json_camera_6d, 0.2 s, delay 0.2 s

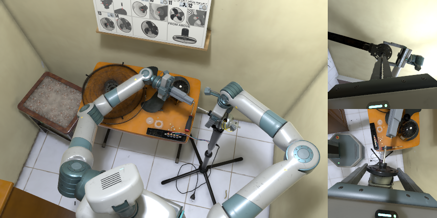R 233 29 1397, -12 35 93, 50 -78 36, 109. L 127 -37 1434, 83 49 -27, 21 -71 -67, 5. Base. Camera 2259, -3 -44 -90
{"right": {"position": [0.233, 0.029, 1.397], "rotation": [-0.856, -0.510, 0.087, 0.504, -0.785, 0.360], "gripper": 0.109}, "left": {"position": [0.127, -0.037, 1.434], "rotation": [0.521, -0.499, 0.692, 0.207, -0.713, -0.670], "gripper": 0.005}, "base": [0.000, 0.000, 0.000]}

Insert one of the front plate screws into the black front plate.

{"right": {"position": [0.234, 0.030, 1.398], "rotation": [-0.856, -0.510, 0.088, 0.504, -0.784, 0.361], "gripper": 0.126}, "left": {"position": [0.128, -0.037, 1.434], "rotation": [0.520, -0.499, 0.693, 0.209, -0.712, -0.670], "gripper": 0.006}, "base": [0.000, 0.000, 0.000]}
